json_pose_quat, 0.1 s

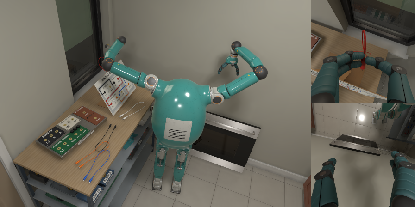R 318 -354 330, 0 0 -100, 0 100 0, 126, tips 0 -75 146, 12 74 147, -12 74 147. L 347 642 290, -1 55 -84, 100 4 1, 3, tips 0 12 130, 12 -5 130, -12 -10 132. Base. Camera -1431 88 1386, 76 5 -64, 12 -99 7
{"right": {"position": [0.318, -0.354, 0.330], "rotation": [0.001, 0.000, 1.000, 0.000], "gripper": 0.126, "thumb": [0.000, -0.075, 0.146], "index": [0.012, 0.074, 0.147], "middle": [-0.012, 0.074, 0.147]}, "left": {"position": [0.347, 0.642, 0.290], "rotation": [0.203, -0.662, -0.692, -0.202], "gripper": 0.003, "thumb": [0.000, 0.012, 0.130], "index": [0.012, -0.005, 0.130], "middle": [-0.012, -0.010, 0.132]}, "base": [0.000, 0.000, 0.000]}

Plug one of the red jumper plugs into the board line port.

{"right": {"position": [0.319, -0.355, 0.329]}, "left": {"position": [0.333, 0.650, 0.290], "rotation": [0.216, -0.648, -0.701, -0.205], "gripper": 0.000, "thumb": [0.000, -0.002, 0.121], "index": [0.012, 0.005, 0.124], "middle": [-0.012, 0.004, 0.124]}}
